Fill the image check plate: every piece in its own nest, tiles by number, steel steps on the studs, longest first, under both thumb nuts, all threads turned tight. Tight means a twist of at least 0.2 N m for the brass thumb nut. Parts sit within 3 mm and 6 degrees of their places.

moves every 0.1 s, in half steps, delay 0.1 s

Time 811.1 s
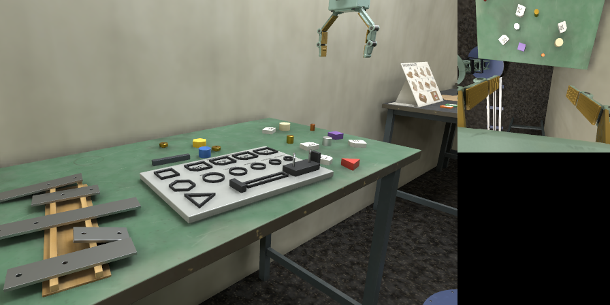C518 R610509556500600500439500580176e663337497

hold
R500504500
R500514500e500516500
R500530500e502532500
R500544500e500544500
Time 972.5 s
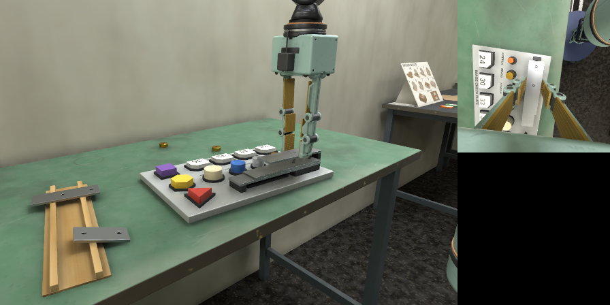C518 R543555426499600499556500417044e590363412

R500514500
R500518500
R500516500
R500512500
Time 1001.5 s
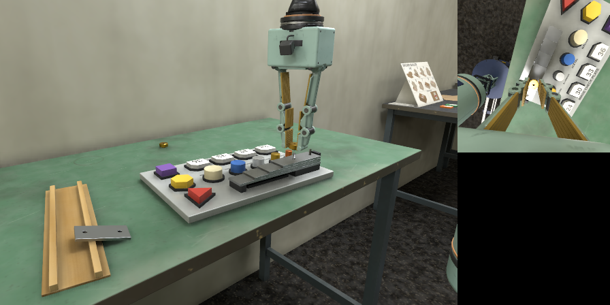C518 R542552425500600500424500565027e592361410

hold
R500500500
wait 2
R500502500
hold
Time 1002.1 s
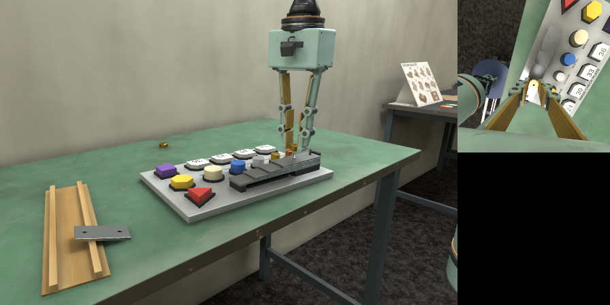C518 R542552425500600500424500565027e592362410

R498506500
R498508500
R500510500
R502510500
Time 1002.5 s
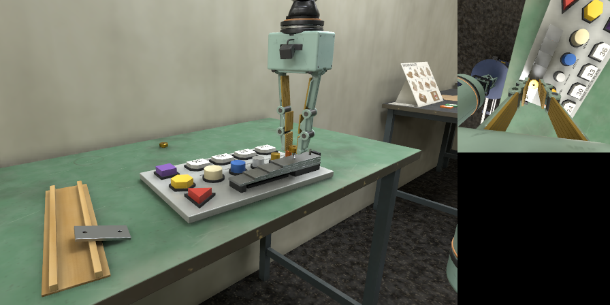C518 R541554425500600500424500565027e591362411

R500508500
R500506500
R500504500
hold
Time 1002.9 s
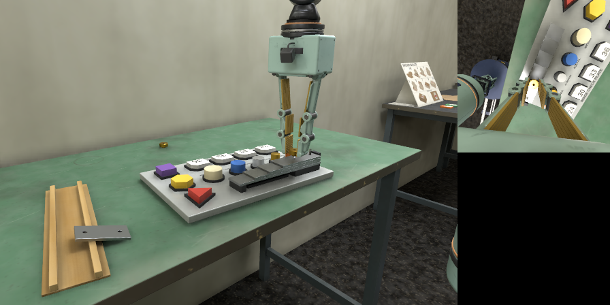C518 R542555425500600500424500565027e589363411

hold
R500502500500514500500
R500502500500530500500
R500502500500552500500
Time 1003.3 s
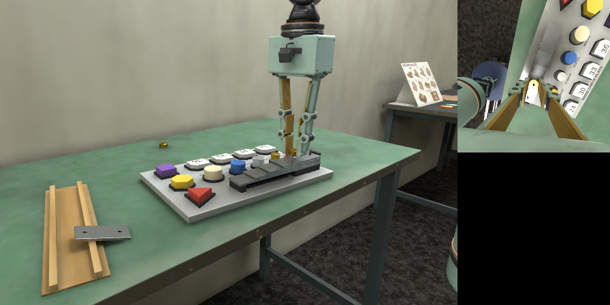C518 R542555425500600500429500571027e589363411

R500502500500570500500
R500502500500580500500
R500502500500580500500
R500502500500580500500
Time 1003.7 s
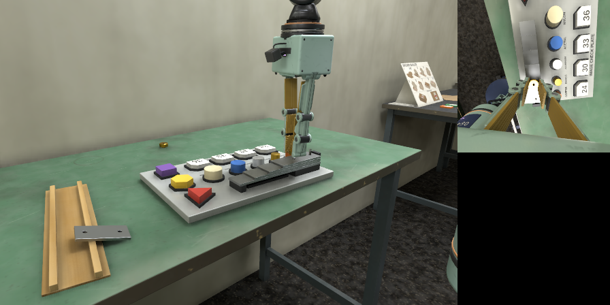C518 R542555425500600500474500596027e589363411

R500502500500582500500
R500502500500582500500
R500502500500582500500
R500502500500580500500
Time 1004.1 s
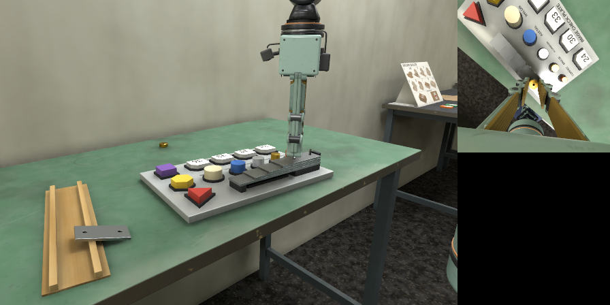C518 R542555425500600500533500594027e589363411

R500502500500576500500
R500502500500560500500
R500502500500540500500
R500502500500520500500
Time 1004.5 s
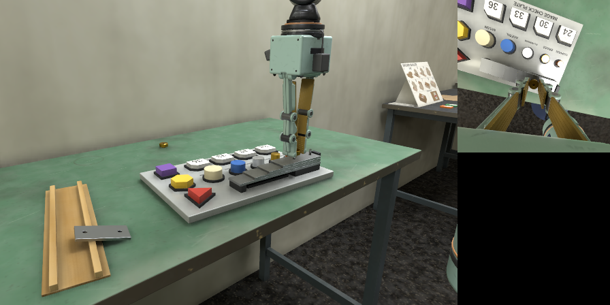C518 R542555425500600500574500567027e589363411

hold
hold
R500500500
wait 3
R500500500500500500510
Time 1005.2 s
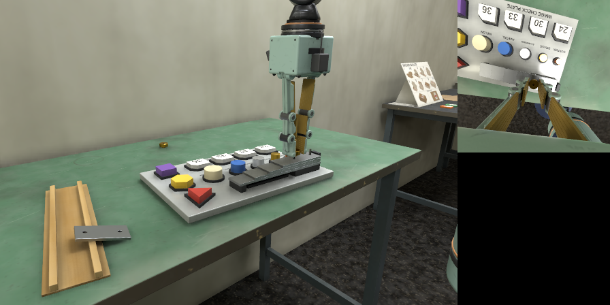C518 R542555425500600500578500563027e589363411

R500500500500500500505
hold
hold
hold
R508500490
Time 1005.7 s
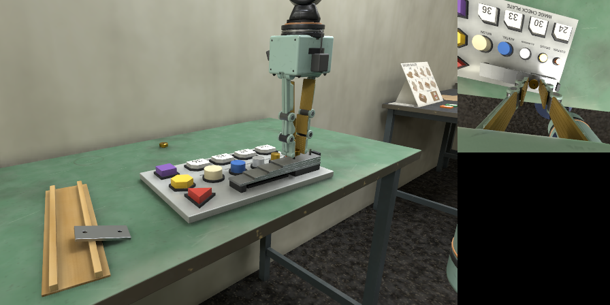C518 R542555425500600500578500563032e589363411

R517502481
R517502485
R514502499
R501500514
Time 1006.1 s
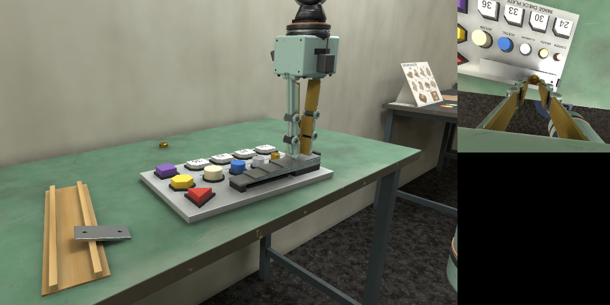C518 R544555423500600501578500563032e590363409

R486500525
R480500532
R480500532
R479500518
